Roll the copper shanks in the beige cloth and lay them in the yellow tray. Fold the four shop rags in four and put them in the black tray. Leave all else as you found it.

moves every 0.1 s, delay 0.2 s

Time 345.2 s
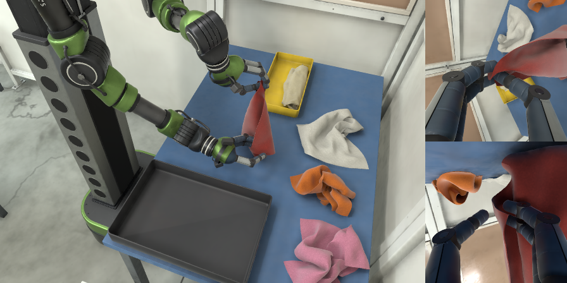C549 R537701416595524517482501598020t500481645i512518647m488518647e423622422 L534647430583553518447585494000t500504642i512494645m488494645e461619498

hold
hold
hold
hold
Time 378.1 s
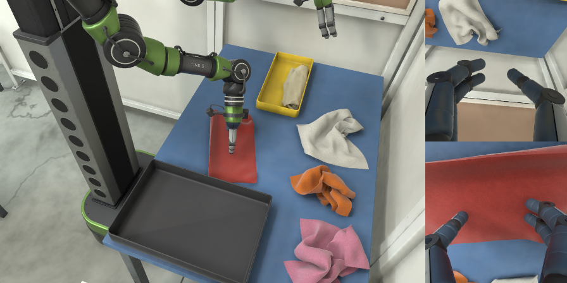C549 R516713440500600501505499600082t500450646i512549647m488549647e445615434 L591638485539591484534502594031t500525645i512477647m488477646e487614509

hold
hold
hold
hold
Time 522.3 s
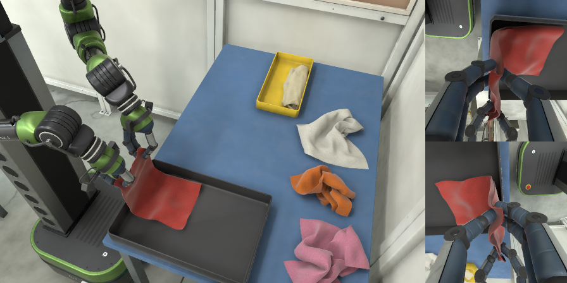C549 R442686377510598515407504538000t500493646i512506647m488506649e335642391 L451686401497598482592495462000t500509646i512492649m488493647e398645494

R528511490504500511500 L529511491504500511500
R528511490504500510500 L529511492504500511500
R528512491504500510500 L528513492504500510500
R527514491504500510500 L527514492504500510500
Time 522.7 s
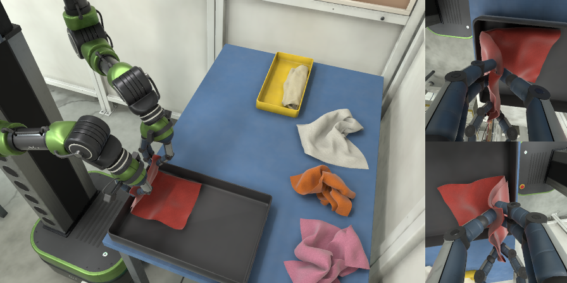C549 R451690373498598520408491537000t500493646i512506647m488506649e353645388 L461690397485598487592509462000t500509646i512492649m488493647e405645482

R525516492504500509500 L526516493504500509500
R524518492503500508500 L525518493503500508500
R523520492503500507500 L523520493503500507500
R522521492502500507500 L522521493503500506500
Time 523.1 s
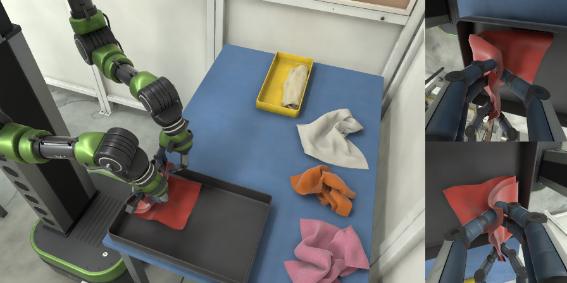C549 R460694370487596524409478536000t500493646i512506647m488506649e368645384 L470694395474596492590522463000t500509646i512492649m488493647e414643472

R521522493502501507500 L521523494503500506500
R519523494502501506500 L520524494503500506500
R518525494502500505500 L519525495502499505500
R516525495502500504500 L516525496502500504500
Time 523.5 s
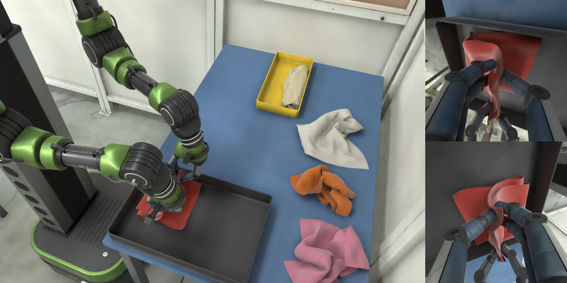C549 R468701368478594528412469536000t500493646i512506647m488506649e380643381 L478701392466594495588530464000t500509646i512492649m488493647e422640465

R513522496501500503500 L513522497501500503500
R509518497501500502500 L510518498
R505511498500500501500 L505511499500500501500
hold
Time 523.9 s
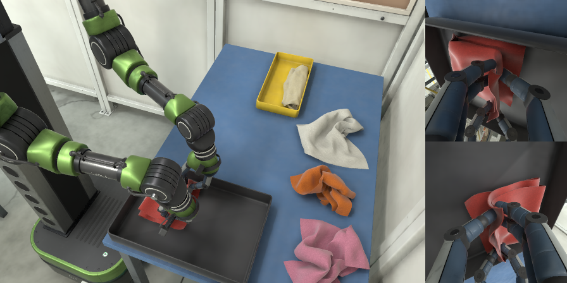C549 R473710366473591530414463535000t500493646i512506647m488506649e390640378 L483710390460592498586537465000t500509646i512492649m488493647e430635458

hold
L499500501
hold
hold
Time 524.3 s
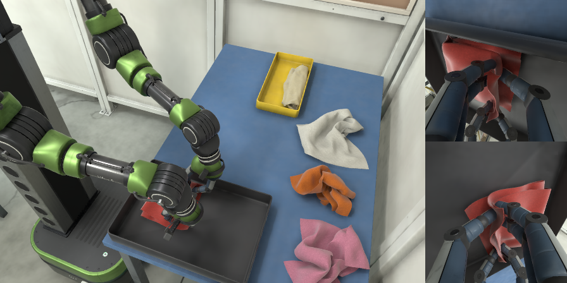C549 R475713365472591530414462535000t500493646i512506647m488506649e393638377 L485712390459591498586538465000t500509646i512492649m488493647e433634457

hold
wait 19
R500500500 L500501501
R502502500 L501502500
R504503500 L503503499500499499500
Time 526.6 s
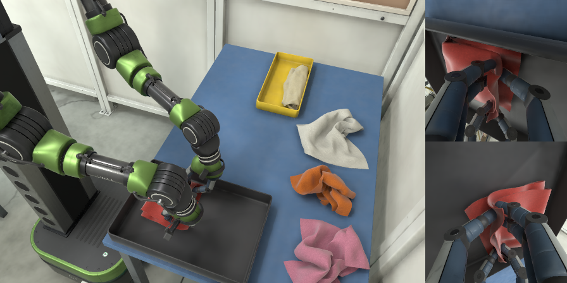C549 R475713365472591530414462535000t500493646i512506647m488507649e393638377 L485712390459591498586538465000t500509646i512492649m488493647e433634456

R504503500 L503504499
R503502500
hold
L500500501500500500500
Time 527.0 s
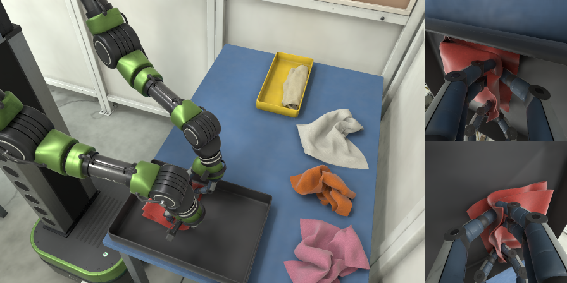C549 R476714365472591530414462535000t500493646i512506647m488506649e395638377 L486714389460591498586537465000t500509646i512491649m488493647e434633456

hold
hold
hold
hold
Rt500523487i500482491m500478488 Lt500476487i500522489
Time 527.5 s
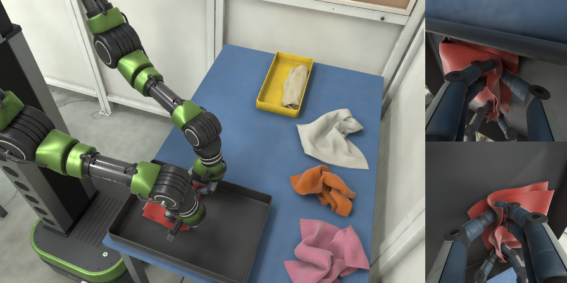C549 R476714365472591530414462535000t500493646i512506647m488506649e395638377 L486714389459591498586537465000t500509646i512491649m488493647e434632455

R500499500t500512492i500491494m500488492 L500500500t500486492i500512493m500509494
R501499499t500493498i500508498m500507497 Lt500505498i500495497m500493498
R502498499t500481500i500517499m500514498 L502499499t500517500i500485498m500483499
R502498499t500479501i500519500m500519499 Lt500519501i500483499m500482500
R502498499t500485501i500514501m500515500 L502498499t500514501m500487501
R502498499t500495500i500506500m500508500 L502498499t500505500i500494500
